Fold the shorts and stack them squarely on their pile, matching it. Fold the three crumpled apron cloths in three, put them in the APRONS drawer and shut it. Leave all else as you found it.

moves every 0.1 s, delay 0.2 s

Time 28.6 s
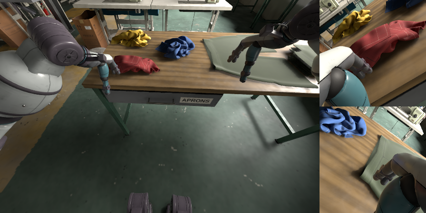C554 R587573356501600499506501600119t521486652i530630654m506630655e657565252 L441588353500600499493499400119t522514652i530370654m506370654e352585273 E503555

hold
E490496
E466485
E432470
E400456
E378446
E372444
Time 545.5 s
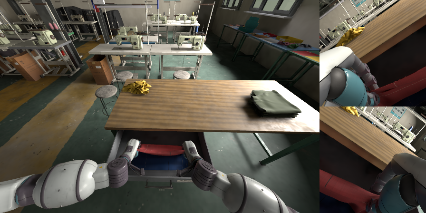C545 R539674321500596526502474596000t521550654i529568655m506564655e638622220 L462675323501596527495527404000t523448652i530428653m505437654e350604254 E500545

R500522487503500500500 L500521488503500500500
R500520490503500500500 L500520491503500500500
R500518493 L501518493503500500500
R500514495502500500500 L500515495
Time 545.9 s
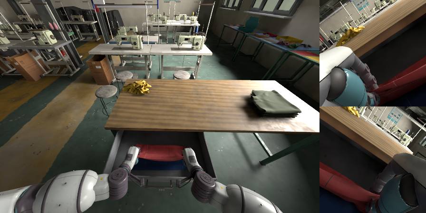C545 R539682315501595531502469595000t521550654i529568655m506564655e638623214 L461684317501595531495531405000t523448652i530428653m505437654e351608249 E500545

R500511497 L500511497501500500500
hold
R500502500 L500502499
L500500500
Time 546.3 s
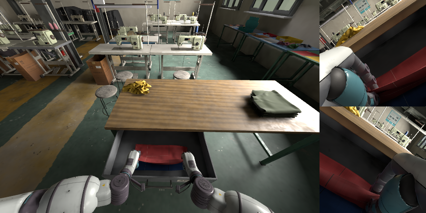C545 R539689313501594534502466594000t521550654i529568655m506564655e636624210 L462690315502594534495534406000t523448652i530428653m505437654e353611246 E500545

hold
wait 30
Rt504534484i500478490m501491494 L499500500t502473487i499515494m501508495
R501499500t502511494i501496496m500505498 L499499500t500494496i499502499m500494499
R501499501t500484499i501515499m500518499 L499499501t499518501i500487501m500478501e499497503
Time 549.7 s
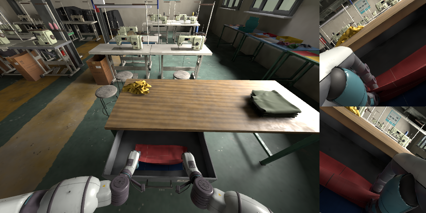C545 R539689313501594534502466594000t521550654i529568655m506565655e636624210 L461690315501594534495534406000t523448652i530428653m505437654e353611246 E500545

R501499501t500473500i500522500m500524500 L499499501t498527502i500481502m500474501e499497503
R501499501t500470501i500523501m500522501 Lt498529502i500481502m501478501e499498501
Rt500485500i500511500m500511500 L499500499t499515501i500491501m500491500
R501499500t500497500i500502500m500503500 L498499500t500504500i500498500
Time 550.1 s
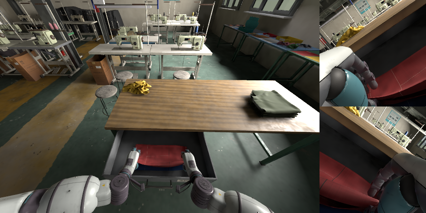C545 R540689313501594534502466594032t522533653i530585655m506585654e636624210 L461690315501594534495534406032t522466653i530414654m505414654e352610247 E500545

R502499501 L498499500i500501500
R506499501 L496499500
R511500501 L493500500
R516500500e514486502 L488500500
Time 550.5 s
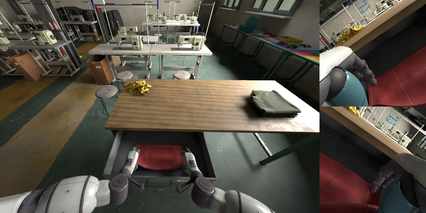C545 R540689313501594534502466594046t522525653i530591655m506591654e637623210 L460690315501594534495534406045t521475653i530409655m505409654e352610247 E500545

R519499500499499500500 L486500500499500500500
R520498501 L484499500
R520498502499500500500 L484498501499500500500
R519498501499500500500 L485498500499501500500
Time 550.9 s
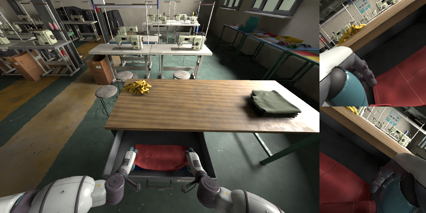C545 R547688313500594533501467594046t522525653i530591655m506591654e642618210 L455689315501594533495533406045t521475653i530409655m505409654e349606245 E500545

R516497501498500500500 L486497501499501500500
R513496502498499500500 L488496501498500500500e491485501
R510494502498499500500 L490494502497500500500
R508490503497500500500 L491489503497500500500
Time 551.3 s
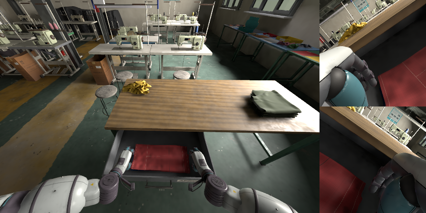C545 R554687313500595531501469595045t522525653i530591655m506591654e647611211 L449689316502595532494532405045t521475653i530409655m505409654e345601243 E500545

R507485503496501500500 L492485502497500500500
R505482503497500500500 L493482502497500500500
R503482502497500500500 L495482503497500500500
R502485502e507490510 L497485503497500500500
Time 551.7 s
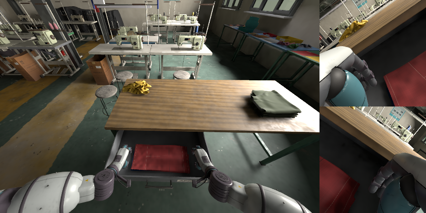C545 R557683314500596527501473596045t522525653i530591655m506591654e651606213 L446684316502596528495528404045t521475653i530409655m505409654e342595244 E500545

R501488502498500500500e505492509 L498489502
R500494501 L498494501
R500497501
hold
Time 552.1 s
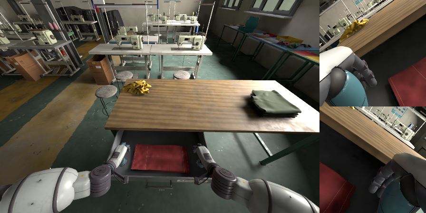C545 R558677315500597524500476597045t522525653i530591655m506591654e654602216 L444678317502597525495525403045t521475653i530409655m505409654e339590244 E500545

hold
L501500500
hold
hold
hold
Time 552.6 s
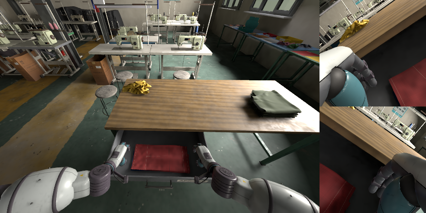C545 R558677315500597524500476597045t522525653i530591655m506591654e654601216 L444678317502597525495525403045t521475653i530409655m505409654e339590244 E500545

L501500500
hold
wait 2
R499491504t500503500i500497500m500497500 L499491503499500500500t500498500i500502500m500503500
R499480509499499500500t500505499m500499500 L499480508499501500500t501495499i500504499m500501500
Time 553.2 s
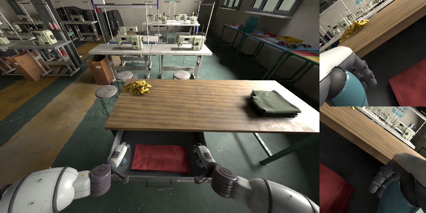C545 R558677315500597524500476597045t522525653i530591655m506591654e654601216 L445678317502597525495525403045t521475653i530409655m505409654e339590244 E500545

R498469516499498499500t500502500i500499500 L499468513499501500500t500499500i500502500e494482508
R496465519498498500500t500502500i500499500m500500501 L498463517498501501500t500497500i500502500m500501500
R493461524498497500500t500499500m500499500 L497458522498502501500t500492499i500505499m500503499
R491459528498497500500e500496529 L496457526497502500500t500499500i500501500m501500500
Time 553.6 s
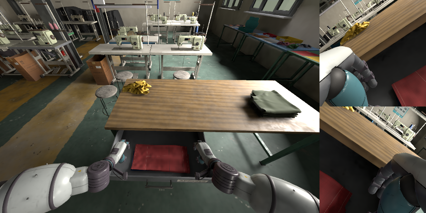C545 R557668320500597524499476597040t522528653i530588655m506590654e656599222 L445669321502597523494523403040t522472653i530412654m505410654e337584247 E500545

R488462533498495500500m500499500 L494461530497503500500t500503500i500498500m500500501
R485467536498492500500i500501500 L493467534497505500500
R481474540498489500500 L491475538497506501500
R479479544499488500500 L489480542498506501500
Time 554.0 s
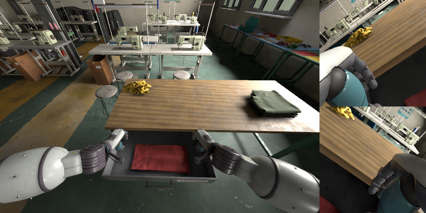C545 R554654330499598521494479598040t522528653i530588655m506589654e655598231 L443654330502598520491520403037t521470653i530414654m506411654e336577250 E500545

R476484546499488500500 L489486546498506500500e501488515
R474488548499489500500 L488490549498506500500e502490517
R472492549499489500500 L487494551498506500500e505494519
R472495550499488501500 L487498551497506500500e507498521
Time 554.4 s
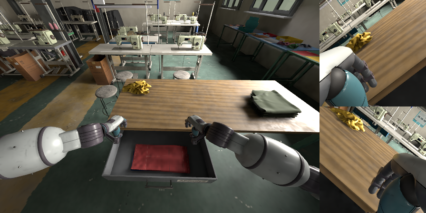C545 R546645347497598518478481596041t522528653i530589655m506589655e650602247 L439645347502599516482517403040t521473653i530412654m505412655e335572255 E500545

R473497550500488501500 L488498552498507500500e509499523
R474499550500488501500 L489499552499507500500e510500525
R474501549500488501500 L490500552499507500500e512500527
R475502549500487501500 L491501552499507500500e514501529
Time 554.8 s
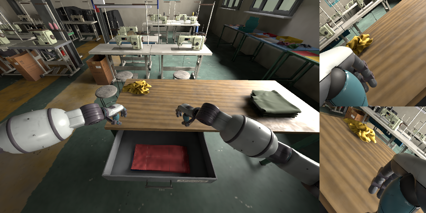C545 R534642367494599516463483591041t522528653i530589655m506589655e640606266 L435644368503599512473513405040t521473653i530412654m505412655e339570264 E500545

R476502549501487500500 L492500553499507500500e516500531
R477503548501488500500 L492502552499507501500e518500532
R477504547500488501500 L493501553499507501500
R477504547500488501500 L494500552499507500500
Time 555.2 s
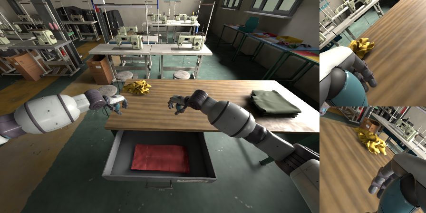C545 R523642390491599514445484582041t522528653i530589655m506589655e625604287 L431644392504599510462510408040t521473653i530412654m505412655e346570280 E500545

R480506542501489501500 L495501547499507500500
R482505537501490501500e473492528 L495501541500506500500
R487504528501492501500 L496500531500504501500
R491502521501494500500 L497500522500503501500
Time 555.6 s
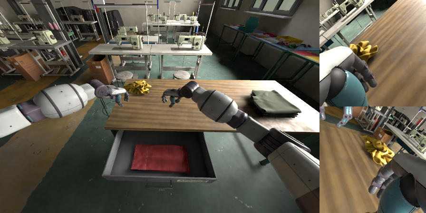C545 R514644408489599512432483571041t522528653i530589655m506589655e613601301 L428645413505600507453508412040t521473653i530412654m505412655e356571293 E500545

R495503510 L499499512
R498500504 L500500504
hold
hold
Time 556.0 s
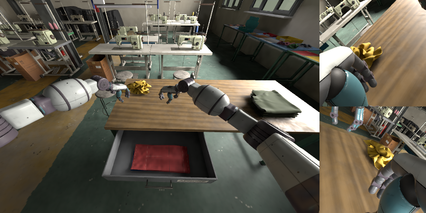C545 R510644416488599512427483566041t522528653i530589655m506589655e608599305 L427645421504600506450508414040t521473653i530412654m505412655e360571297 E500545

hold
hold
L499501500
hold
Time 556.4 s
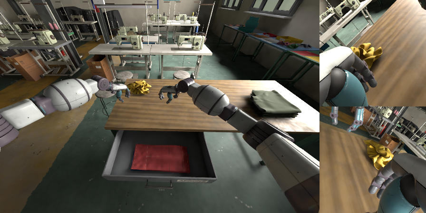C545 R510644416488598512427483566041t522528653i530589655m506589655e608599305 L427645421504600507450508414040t521473653i530412654m505412655e360572297 E500545

hold
hold
B503502500
B511508500
B523516500
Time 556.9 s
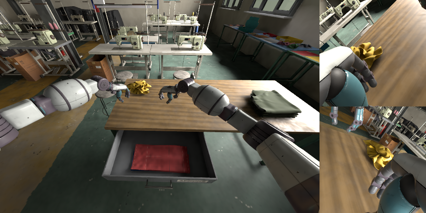C545 R510644416488598512427483566041t522528653i530589655m506589655e608599305 L427645421504600507450508414040t521473653i530412654m505412655e360572297 E500545

B534524500
L496506505 B541530500
B543532500
B541530500
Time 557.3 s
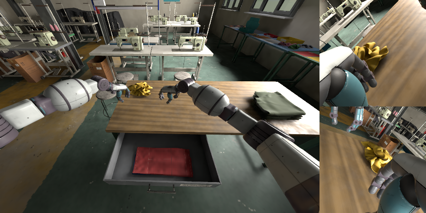C544 R510644416487598513427482566041t522528653i530589655m506589655e607600307 L427644422504600508450508414040t521473653i530412654m505412655e359572298 E500545

B535525499
B525518499
B513509500
hold
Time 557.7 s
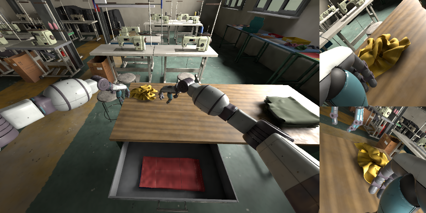C545 R510645415488599512427483566041t522528653i530589655m506589655e609599304 L427646421504600507450508414040t521473653i530412654m505412655e361571296 E500545

hold
hold
hold
hold
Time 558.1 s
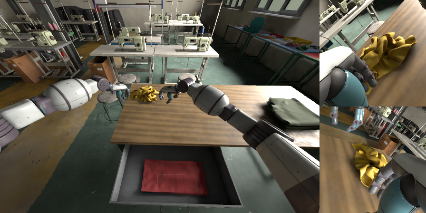C545 R510644416488599512427483566041t522528653i530589655m506589655e608599305 L427645421504600507450508414040t521473653i530412654m505412655e360572297 E500545

hold
hold
R501499499
hold
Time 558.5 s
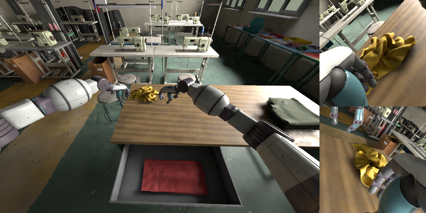C545 R510645416488598512427483566041t522528653i530589655m506589655e608599305 L427645421504600507450508414040t521473653i530412654m505412655e360572297 E500545

hold
R495500507499497498500t500501500i500497500m500497500 L500501507499500500500t500498500i500501500m500503499
R489501513497494497500t499500500i500499500m500499500 L500501515498499501500m500502499
R482503522495490495500t500508499i500494499m500497499 L500503525497499502500t501490499i500505499m500504499
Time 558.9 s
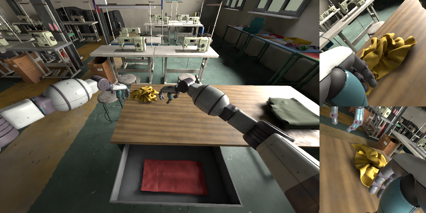C545 R510644416488598512427483566041t522528653i530589655m506589655e608599305 L427645421504600507450508414040t521473653i530412654m505412655e360572297 E500545

R478507527494487492500t500500501i500498500m500498500 L500507531496498502500t500498500i500501500m500501500
R474508529494486491500t500499500i500499500m500499500 L501509534496498502500t500496500i500502500m500502500
R473510527495486492500t501508498i500495499m500496499 L500510533496498503500t499503501i500499501m500499501
R474514524496487493500t500501500i500501500m500499500 L501515530496499504500
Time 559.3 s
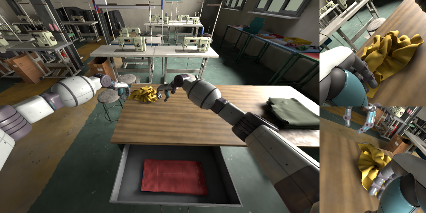C545 R504646423493600505418492557033t522532653i530584654m506586654e595595316 L427647430502600503451504413031t522466652i530415654m506415654e368573305 E500545

R475517520497488493500t500504500i500498500m500499500 L502518527496499504500m500499500
R480516514498491495500t499497501i500503501m500502501 L502518520497500503500
R487513510500494496500 L501514514498500502500e526500515
R495506505501497498500m500501500 L500508506
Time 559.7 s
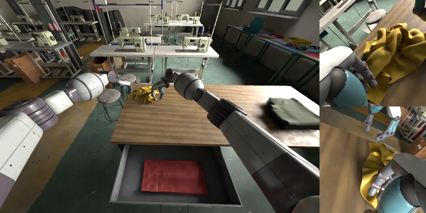C545 R494652433503600498408504540030t522533653i530583654m506584654e567586327 L428653442499600496453496412034t521469653i530414655m505414655e384575316 E500545

R498501501
hold
hold
L500500501
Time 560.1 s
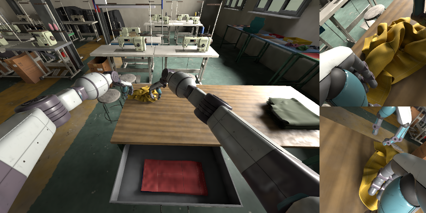C545 R491655436506600497406507534032t521532653i530585655m506585654e556583330 L428657445497600494453493412034t521469653i530414655m505414654e391575320 E500545

hold
R500501500500500499500 L500501501
R500502500500500498500 L500502500499500501500
R499503499500501496500 L501503501498500501500
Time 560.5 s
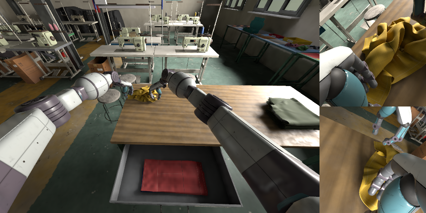C545 R491655436506600498406507535033t521532653i530585655m506585654e556583330 L428657445497600494453493412034t521469653i530414655m505414654e391575320 E500545

R498505499501501495500 L501504502497500501500
R497506500501501494500 L501505503497500502500
R497506500501501493500 L502506504497500502500
R496504500501501493500 L502505504497500502500
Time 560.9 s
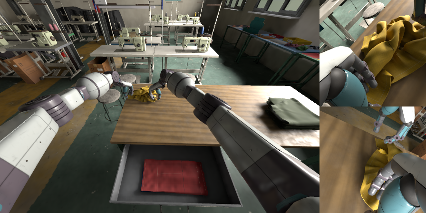C545 R491656436511599498407511535033t521532653i530585655m506585654e555583330 L428658446496600492453491412034t521469653i530414655m505414654e394575322 E500545

R495502501502501495500 L503503505
R493501502 L503501507499500501500
R490501503501500499500 L505501508
R487501505502500500500 L505501510
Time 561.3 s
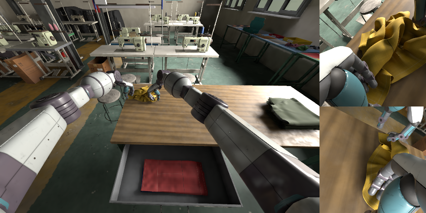C545 R489658436520598499409518537033t521532653i530585655m506585654e552582330 L429660447494599488453486413034t521469653i530414655m505414654e401575325 E500545

R486501506 L505501511
R488501505502499500500 L505501509
R491500504 L504501506501500500500
R496501502502500502500 L501501503502500500500
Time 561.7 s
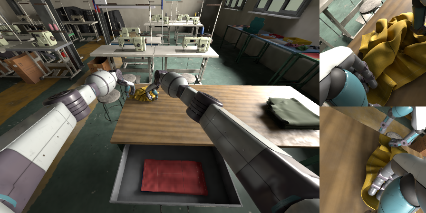C545 R485659438520598501409518538033t521532653i530585655m506585654e545580331 L430661451494599487453486413034t521469653i530414655m505414654e410575328 E500545

R499501501501500505500 L500501501504500499500
R502502500501499507500 L499501499505500498500
R501501501501499508500 L499501499505500497500
R502501500501500508500 L499501498505500497500
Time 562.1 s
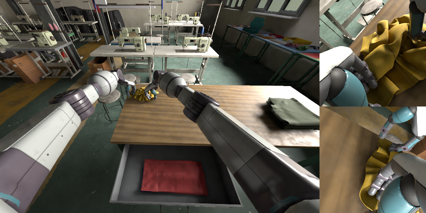C545 R482659439517598503408515537033t521532653i530585655m506585654e543581331 L432661453494599490453488413034t521469653i530414655m505414654e412575329 E500545

R503501500500500507500 L500502498505500497500
R503502500500500506500 L499501498504500497500
R501501500500499505500 L500501498503500498500
L499501499
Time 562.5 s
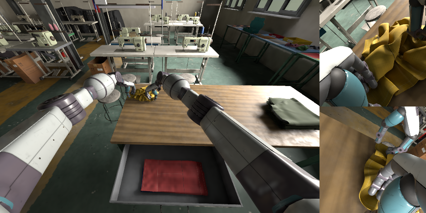C545 R483660439506600504407504537033t521532653i530585655m506585654e549585329 L431661452498600498453497412034t521469653i530414655m505414654e402578324 E500545

R500500500500500501500
L500500500500500499500
hold
hold
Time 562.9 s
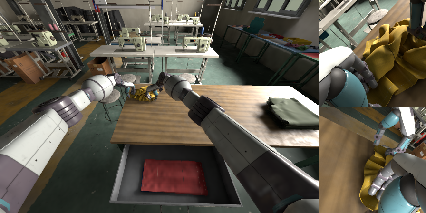C545 R483660439502600504407501536033t521532653i530585655m506585654e549585329 L431662452499600500453499412034t521469653i530414655m506414654e400579323 E500545

hold
R501500500 L499499500501500499500t500496500i500503500m500502500
R501500499 L499499500503500499500i500505500m500505500
R501500498500501500500 L498499499505500498500t500496499i500502499m500501500
R501501497501502500500 L499499499507500496500t501488497i500507498m500504499
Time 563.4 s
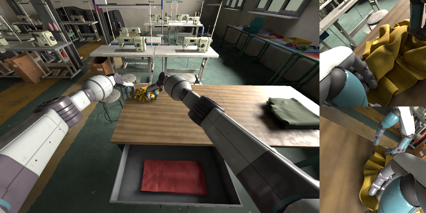C545 R483660439502600504407500536033t521532653i530585655m506585654e549585329 L431661452500600500453500412033t521469653i530415655m506415654e400579323 E500545

R502501497e513504499 L498500500508500495500t500500499i500501500m501500500
R501502497500502500500e510502500 L500502501508501495500t500495499i500504500m500503500
R501501499 L500502502507501496500t501491498i500507499m500504499
R501503499 L500504501505500497500t501486496i500510497m500505498
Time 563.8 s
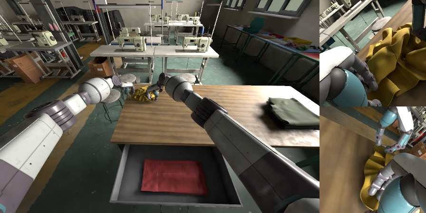C545 R483660438503600505407500538033t521532653i530585655m506585654e553587328 L431661452505599509453510412019t522460652i530421653m506419654e394582319 E500545

R500503500 L500503501503500498500t500505502i500498501m500500501
L500503501t499512503i500492502m500497501
R500501500 L500503500
hold
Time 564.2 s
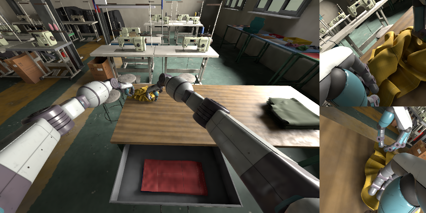C545 R484661438503600505408500539033t521532653i530585655m506585654e555587328 L431662453509598516453519414007t523452650i530427652m506422653e391585316 E500545

hold
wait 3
L500499500
hold
hold
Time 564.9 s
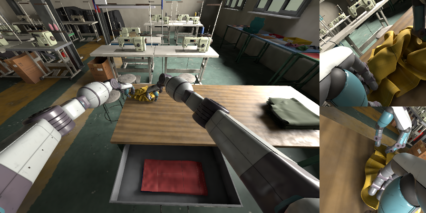C545 R484661438502600505408500539033t521532653i530585655m506585654e554588328 L431662453509598516453519414025t522464653i530419655m506419654e392586316 E500545

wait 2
R500501500 L500501500
R500502500
R500502500 L501502500
R500502500 L501502501
